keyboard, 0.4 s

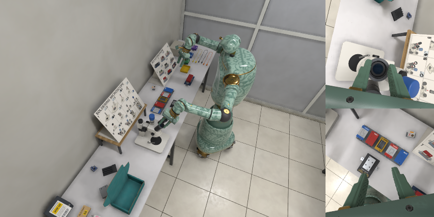R 154 1032 1435, -34 93 -13, -37 0 93, 46. L 8 1128 852, -57 81 -15, -79 -50 35, 32. Base. Camera 1443, 1 75 67, 100 -1 0

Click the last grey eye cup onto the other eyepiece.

L> a7 f13 w4 B 0 0 0.1
